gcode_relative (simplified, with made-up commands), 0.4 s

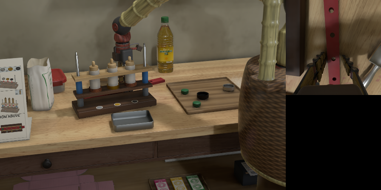R 791 265 21, -1 0 -100, 100 5 -1, 53. Camera -885 1020 742, 82 -42 -39, -46 -89 -3

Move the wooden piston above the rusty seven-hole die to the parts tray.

G91 G1 X-9.3 Y13.5 Z49.5
